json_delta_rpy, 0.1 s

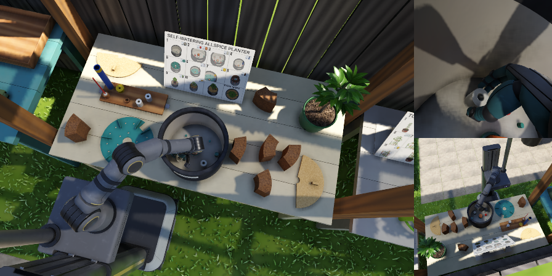R 387 -234 50, -20 -12 -97, 18 97 -16, 37, tips 12 14 104, 18 64 105, 3 65 105. Base. Camera 128 -434 1395, 27 7 -96, 23 -97 0

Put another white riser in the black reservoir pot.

{"arm": {"position": {"x": 0.1, "y": -0.1, "z": 9.6}, "grip": 0.47}}
